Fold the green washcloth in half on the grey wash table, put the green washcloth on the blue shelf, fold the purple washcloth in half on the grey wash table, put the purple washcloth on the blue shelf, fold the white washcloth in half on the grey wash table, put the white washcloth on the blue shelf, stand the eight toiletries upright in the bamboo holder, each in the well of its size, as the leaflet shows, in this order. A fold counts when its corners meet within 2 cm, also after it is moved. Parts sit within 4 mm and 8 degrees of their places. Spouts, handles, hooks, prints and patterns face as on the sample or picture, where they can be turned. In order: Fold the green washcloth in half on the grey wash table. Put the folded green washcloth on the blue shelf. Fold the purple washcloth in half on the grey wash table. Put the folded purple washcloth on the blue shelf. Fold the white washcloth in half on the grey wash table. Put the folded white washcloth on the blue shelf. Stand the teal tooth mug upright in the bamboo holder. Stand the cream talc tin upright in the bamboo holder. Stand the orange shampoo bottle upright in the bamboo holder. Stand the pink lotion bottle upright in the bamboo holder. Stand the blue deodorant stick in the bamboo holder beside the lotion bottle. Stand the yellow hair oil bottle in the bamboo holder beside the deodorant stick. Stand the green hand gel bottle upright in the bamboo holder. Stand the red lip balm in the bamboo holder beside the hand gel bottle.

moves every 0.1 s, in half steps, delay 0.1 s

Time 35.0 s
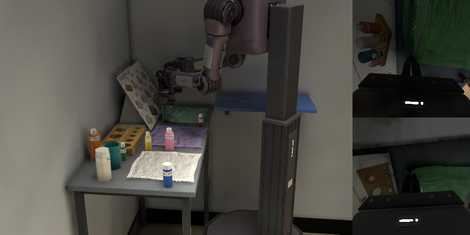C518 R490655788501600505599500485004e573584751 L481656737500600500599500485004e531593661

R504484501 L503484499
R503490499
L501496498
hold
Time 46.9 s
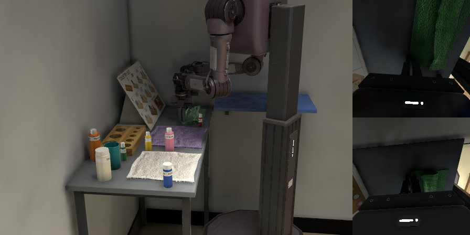C518 R512660785502600505599499485006e592592745 L502660733500600500599500485006e539594651

R497502501501500503490
hold
Le491500496
hold
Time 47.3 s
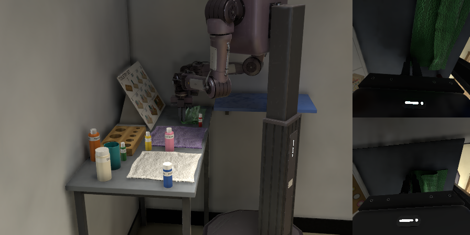C518 R512660785501600505599500485005e592592745 L502660733500600500599500485005e539594651

Le484500499
hold
L497504498502498501490e481498504
Le475498507
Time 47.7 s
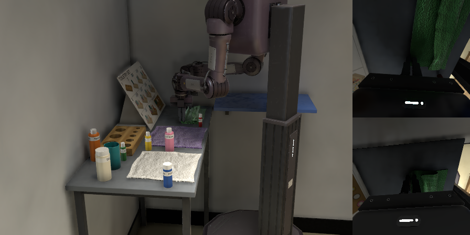C518 R512660785501600505599500485005e592592745 L502660733500600500599500485005e537594651

L497504498500500500500e476498510
Le475496512
Le469494510
Le466494511
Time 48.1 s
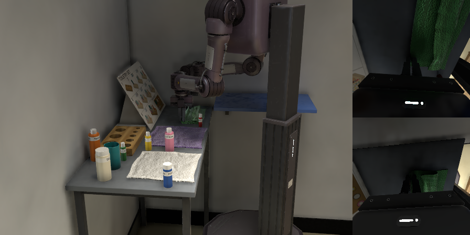C518 R512660785501600505599500485005e592592745 L502660733500600500599500485005e532594653

Le460494512
Le456490511
Le452488510
L497504498e446484509
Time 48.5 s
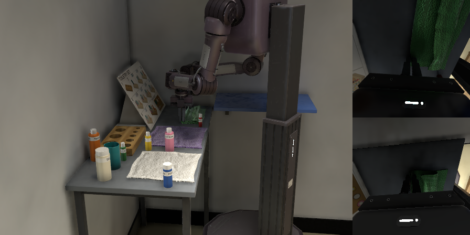C518 R512660785501600505599500485005e592592745 L502660733500600500599500485005e525593655

Le439480507
Le436476505
Le434474504
R498498499 L498500496e450478502
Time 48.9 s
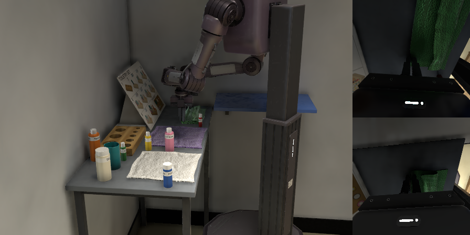C518 R512660785501600505599500485005e592592745 L502660733500600500599500485005e510587657

R500492500 L498496496
R503484499 L501486496e489494505
R508474498 L504474498e464480510
R509464497 L509464501502500501500e421448516
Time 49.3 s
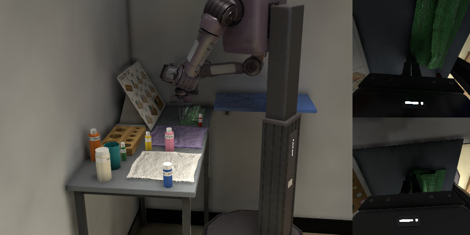C518 R512658785500600505599500485005e593592744 L502658733500600500599500485003e507586658

R512460496 L511460498500500500500e405430522
R512458496 L513458492e421430523
R512458496 L515456493e438436523
R514458497 L515456496e450440524
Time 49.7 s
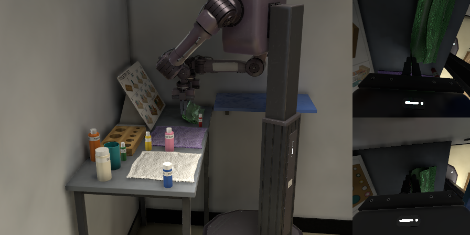C518 R514649784500600505599500485005e597593745 L505649733499600501599501485003e490574661

R514460497 L515460496e463448523
R514462497 L517462497e471454521
R517462497 L518462495e474454521
R519460496 L521460495e478454521
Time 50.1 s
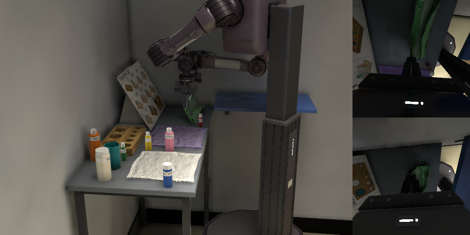C518 R518640784500600505599500485005e600594746 L508640732499600501599501485003e479559666

R519458496e508500498 L522458496e480454522
R519460496 L525458495e483454525
R521460495 L525460495e487458523
R519462496 L522464496e490460522
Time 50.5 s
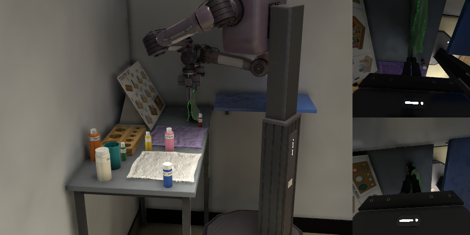C518 R521632783500600505599500485005e603594746 L513632732499600501599501485003e476552670

R518468498 L519468496e491460520
R514476497 L515474496e493466514
R509484497 L509482497e495472511
R507490497 L507490497
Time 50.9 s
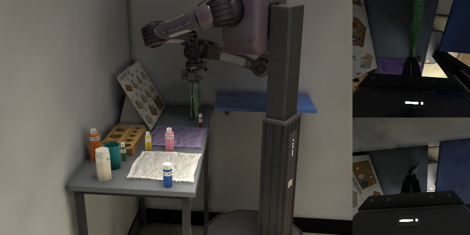C518 R525626783500600505599500485005e605594746 L516625731499600500599501485003e474542674

hold
hold
hold
hold
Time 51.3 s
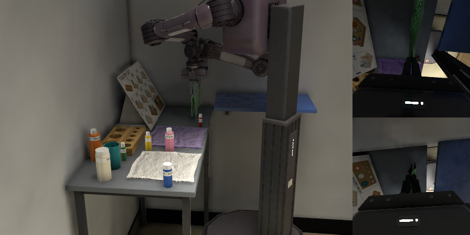C518 R525625783501600505599500485005e605594746 L516625731500600500599500485003e474541674

hold
hold
hold
hold
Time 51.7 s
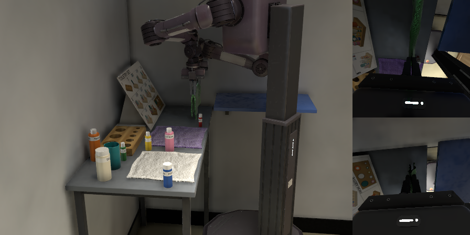C518 R525625783501600505599500485005e605594746 L516625731500600500599500485003e474541674

hold
hold
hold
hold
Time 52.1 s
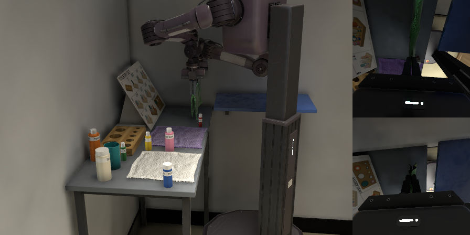C518 R525625783501600505599500485005e605594746 L516625731500600500599500485003e474541674

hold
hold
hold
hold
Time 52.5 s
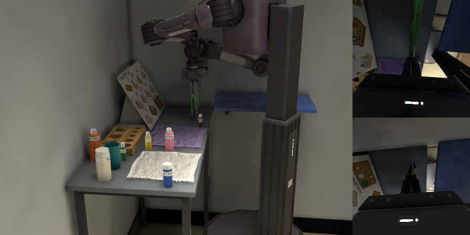C518 R525625783501600505599500485005e605594746 L516625731500600500599500485003e474541674

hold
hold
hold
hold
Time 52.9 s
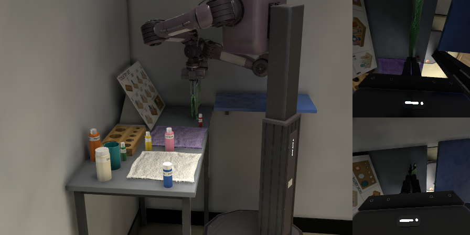C518 R525625783501600505599500485005e605594746 L516625731500600500599500485003e474541674

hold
L501500498
R498502499 L498504499e499494502
R493508500 L496508499e498488503
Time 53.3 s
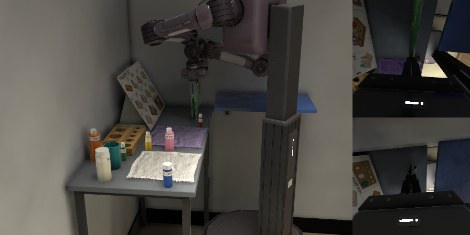C518 R525625783501600505599500485005e605594746 L516625731500600500599500485003e474541675

R487514501 L488512499e496484502
R483518500 L484518501e495478504
R480522501 L480522501
R477524501 L477524501
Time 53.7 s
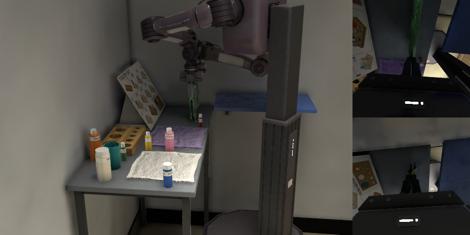C518 R521629783501600505599500485005e603594746 L513629732500600500599501485003e473538675

R477524501 L478526500
R477524501 L478524500
R474524502 L477524501
R473526504 L473526504
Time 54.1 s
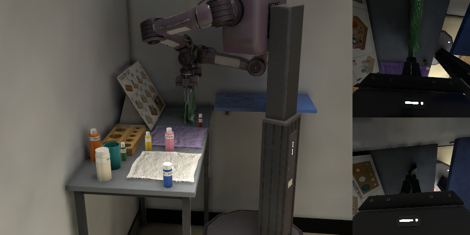C518 R516635784501600505599500485005e599593747 L508634732500600500599500485003e473539674

R471528504 L469528503
R471528504 L469530503
R472526502 L472530502
R472526502 L472528502
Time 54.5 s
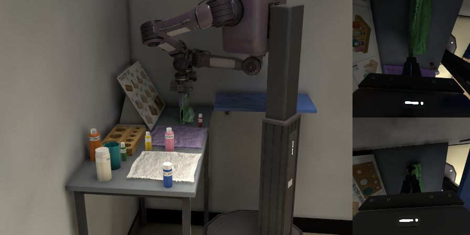C518 R509641785501600505599500485005e593592747 L501641733500600500599500485003e473541672

R472526502 L472526502
R473526504 L472526502
R472526505 L473526504
R471526504 L472526505
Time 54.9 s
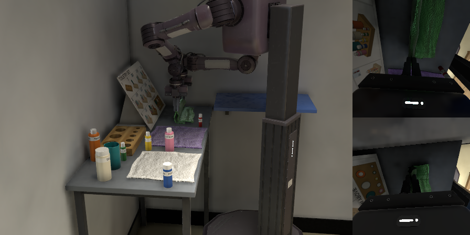C518 R502648786501600505599500485005e585590749 L494648734500600500599500485003e474544672

R470526501 L471526504
R471526504 L470526501
R471526504 L472526502
R473524504 L473524504e508502517
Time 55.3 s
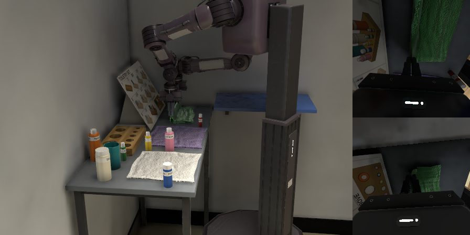C518 R496654787501600505599500485005e579587749 L488654735500600500599500485003e475546673

R479520502 L476520503e507502515
R482516502 L481516504
R489510502 L487512501
R493504500 L493506500
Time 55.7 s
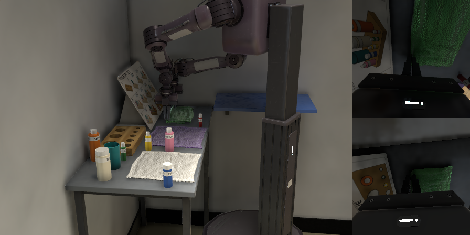C518 R490659788501600505599500485005e573584751 L483659736500600500599500485003e476547675

R498502499
L501500498
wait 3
R503498499500500500521 L501500498500500500523
hold
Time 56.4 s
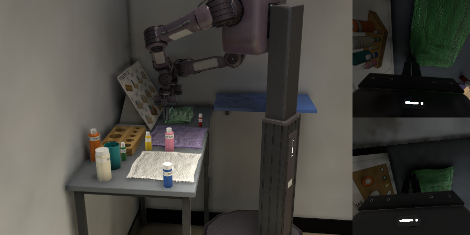C518 R490659788501600505599500485005e571583751 L482659736500600500599500485003e476547675

hold
hold
hold
hold
hold
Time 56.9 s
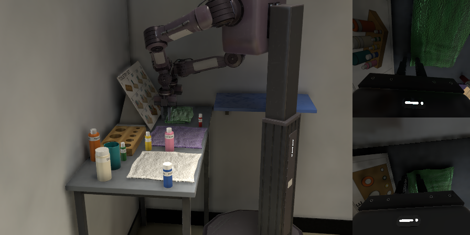C518 R490659788501600505599500485026e571583751 L482659736500600500599500485026e476547675

hold
hold
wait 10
R504490498 L503490499
R506484499 L503484499
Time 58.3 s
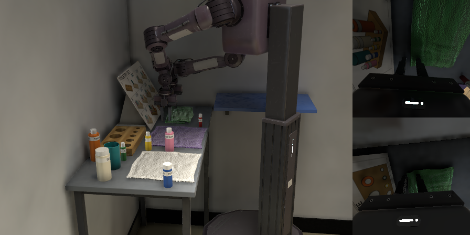C518 R490659788501600505599500485026e571583751 L482659736500600500599500485026e476547675

R506480499 L503480499
R506480499 L506480499
R510488500 L510486500
R516496499 L516494499
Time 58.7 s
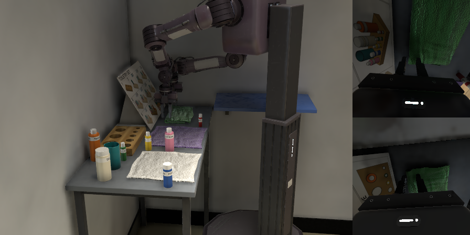C518 R490655788501600505599500485026e573584751 L483655736500600501599500485026e475546674

R521498498 L526500498
R528500498 L534502499
R526500498 L532500500
R518500498 L524498500
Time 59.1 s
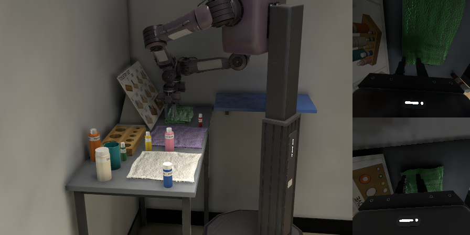C518 R496655788501600505599500485026e578587750 L489655736500600500599500485026e476547674

R510498500 L513500499
R506500499
hold
hold
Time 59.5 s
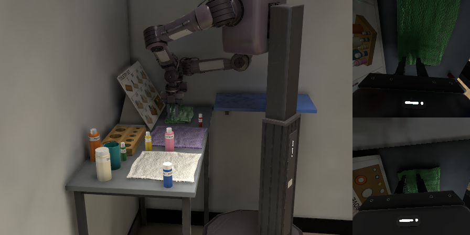C518 R497656788501600505599500485026e579587749 L490656736500600500599500485026e476547675

R504502498 L507502497
R508508498 L511506498
R510514500 L516512499
R512516501 L517516500
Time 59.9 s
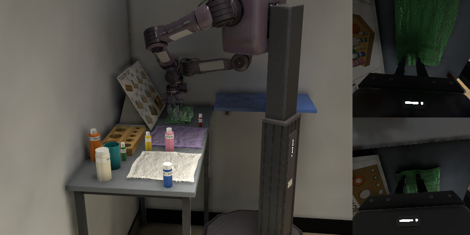C518 R497657787501600505599500485026e579587749 L491657736500600500599500485026e476547675

R510514500 L514516500
R508510498 L510512500
R506504499
R503502499
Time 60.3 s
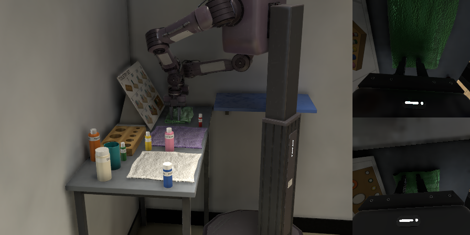C518 R499660788501600505599500485026e580588749 L494660737500600500599500485026e478550676

R501502498 L501500498
R499500497 L497502498
R495500497 L492500497
R492500497 L488500497
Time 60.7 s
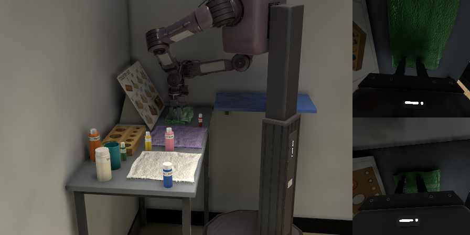C518 R499660788501600505599500485026e580588749 L494660737500600500599500485026e478550676

R489500495 L483500496
R485500494 L482500495
R485500494 L482500495
R487500494 L486500495
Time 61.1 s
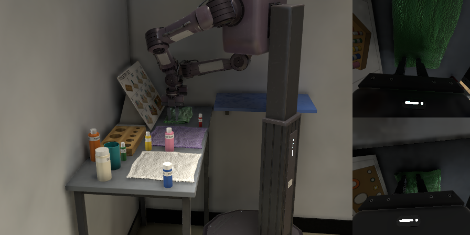C518 R497660787501600505599500485026e578587749 L490660736500600500599500485026e477549675

R491498496 L491500496
R493498495 L492500497
R495500497
hold
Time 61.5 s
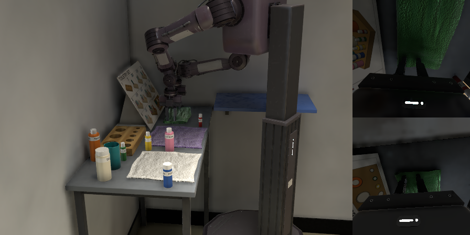C518 R495660787501600505599500485026e576586749 L488660736500600500599500485026e477549674

hold
R495500497 L498500499
R492500497 L494500498
R489498498 L491500499
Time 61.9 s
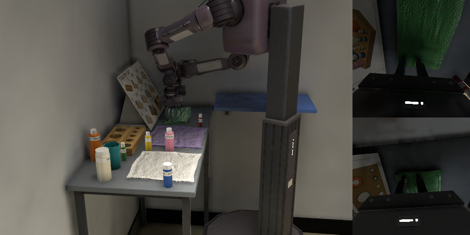C518 R495660787501600505599500485026e576586750 L488660736500600500599500485026e477549674

R487498498 L488500499
R487500498 L490500500
R491500499 L493500500
hold
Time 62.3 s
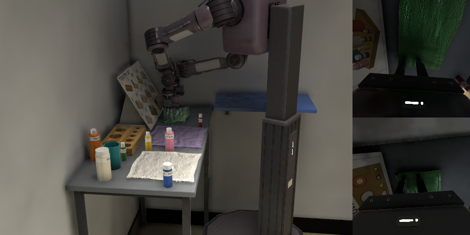C518 R492660787501600505599499485026e573584750 L486660736500600500599500485026e477549674

hold
R497492498 L498494499
R497484498 L498486499
R498478499 L501478498e494482505
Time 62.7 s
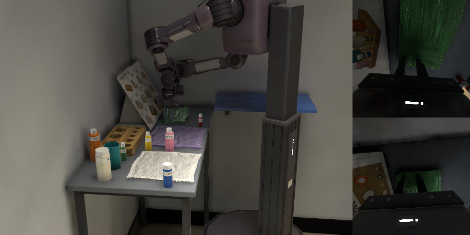C518 R492659787501600505599500485026e573584750 L485659736500600500599500485026e476548674

R501474498500500500503 L503474499500500500503e493480503
R496476499 L497476501500500500503e496488499
R490478500500500500504 L490478500500500500504
R487482501 L487484501
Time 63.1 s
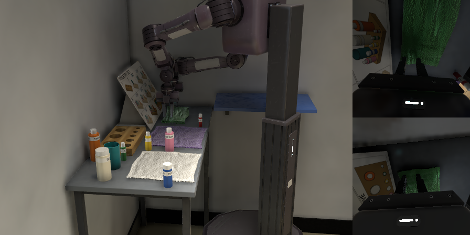C518 R490654787501600505599500485026e573584750 L484654736500600500599500485030e474545673

R486488503 L487488501
R492492502
L500496500
L503498499
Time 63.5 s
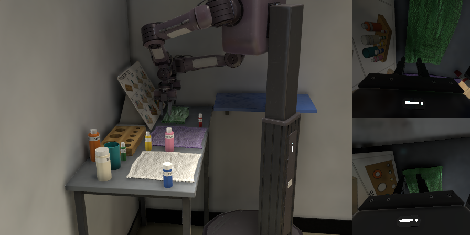C518 R488652787501600505599500485030e571583751 L482652736500600500599500485030e474544673

hold
hold
hold
R497502498499500497500 L499502502499500497500
R492506494499500494496 L496508502499500494496
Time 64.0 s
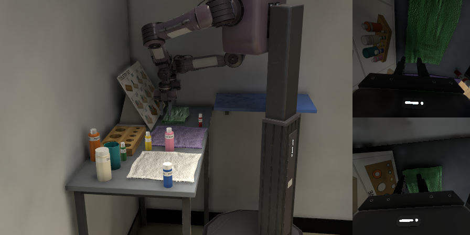C518 R488653787501600505599499485030e570582751 L482652736500600500599500485030e474544674

R484510491500500490500 L492512504498500489500
R484514491499500487495 L489514505499500487495
R488512492500500490500 L491514503500500490500
R496512495499500494500 L497514501499500494500
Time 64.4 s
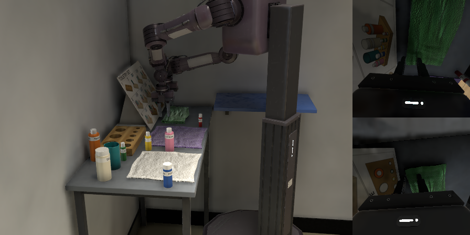C518 R485655786508600504599492485029e562576753 L480655737507600499599493485030e476545675

R501512496 L503514499
R504510498 L503512499
R506510499 L501512498
R504510501 L503512499500500500500
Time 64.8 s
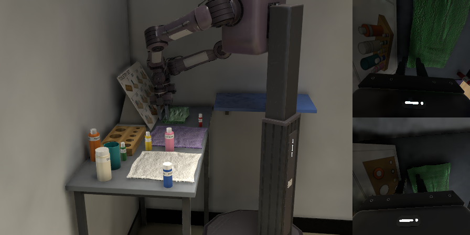C518 R484659785511599503598489485025e557571754 L479659738510600499598490485025e478548677

R504508498 L503510499
R504504498 L501504498
hold
L501500498
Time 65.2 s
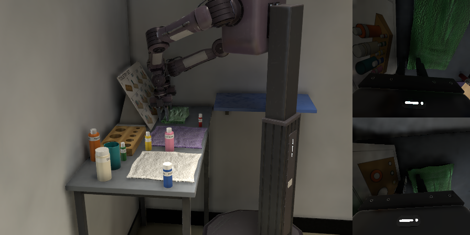C518 R484661785511599503598489485025e556570754 L479661738510599499598490485025e478549678

hold
hold
R507498497500500500496 L504500498500500500496
R509498497500500500492 L506500499500500500492
R511500498 L507500497
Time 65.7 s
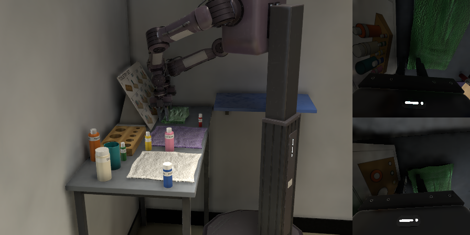C518 R484661785511599503598489485025e556569754 L479661738510599499598490485025e478549678

R511498498500500500488 L508500498500500500488
R511498498 L508500498
R511500498499500502493 L506500499500500500493
R511500498500500500494 L508500498500500500493
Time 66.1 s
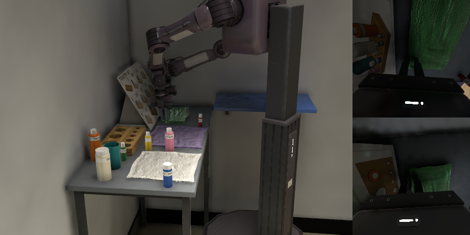C518 R485660785511599504598489485013e557571754 L480661738510599499598490485013e478549678

R513500499 L511500498
R513500499500500500500
hold
R510500500500500500490 L508502498
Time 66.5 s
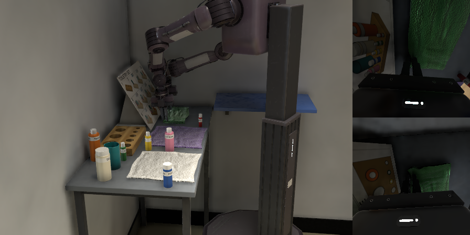C518 R485660785511599503598490486006e560574753 L481660737510599499598490486007e478549677

hold
R509500501
hold
hold
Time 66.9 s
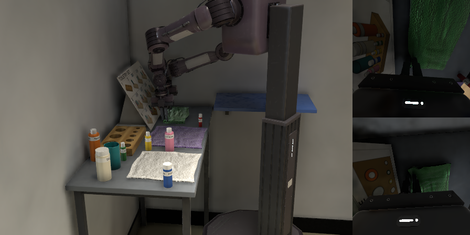C518 R486660785511599503598490486004e560574753 L481660737510599499598490486007e478549677

hold
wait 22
R509496501 L508496498500500500500
R512490501502500501500 L511492498501500503500
R514482500501500503500 L513482499
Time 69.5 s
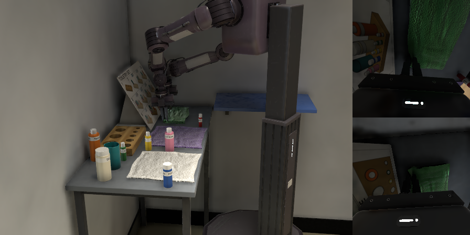C518 R486659785510599504599490486004e562576753 L481660737509600499599491486006e477548676

R516472499501500506500 L514474500501500503490
R516464499501500506500 L514466497501500506500
R517460497501500506500 L514460497500500507500
R517458497500502507500 L516458499500500507500
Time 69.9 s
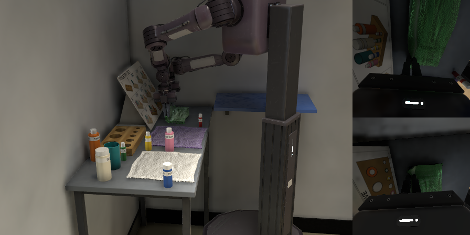C518 R489654785507600504599494486004e568580751 L484654737506600499599494486004e476546674

R519458496502502508500 L517458497502500508500e489474498
R521458498502500508500 L519458496502500508500e491476499
R524458497502500508500 L521458498502500508500
R527456496503500507500 L527456496504500508500
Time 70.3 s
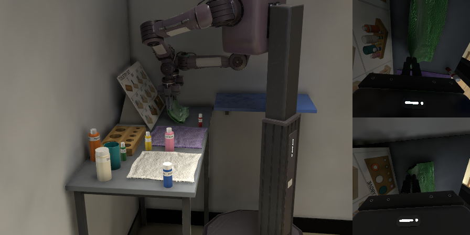C518 R493645784501600505599500485004e576586750 L487645737500600500599500486004e473541673

R532454495504500508500 L532454495506502509500
R539452496505500511500 L539452496506502509500
R544450496505500511500 L544450496508500510500
R544450496506500509500 L544450496509500511500
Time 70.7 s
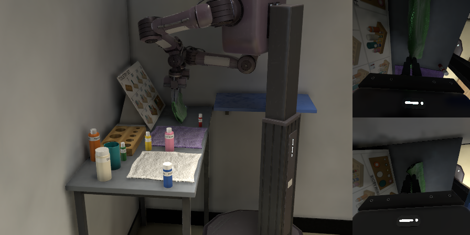C518 R501633783493599508599509486004e590591749 L496633736492600506599508485004e471537670

R543452498506502509500 L543452498509500508500e497478508
R540456498506502509500 L540454498507500507500e498462518
R537456496506500509500 L537456496506502509500e502458526
R537454496507500507500e537504496 L538454497506502509500e504450529
